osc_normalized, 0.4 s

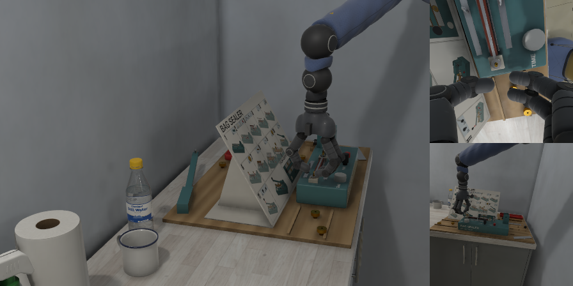R 655 -142 111, 0 0 -100, -100 2 0, 21, tips 0 -22 159, 15 21 160, -15 21 160. Base. Camera 119 1112 657, 54 -78 -32, -83 -56 -3

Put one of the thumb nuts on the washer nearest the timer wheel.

[-0.167, 0.310, -0.216, 0.000, 0.000, 0.000, 0.69, 0.000, -0.005, -0.006, 0.000, 0.000, 0.000, 0.000, 0.000, 0.000, 0.000, 0.000, 0.000]
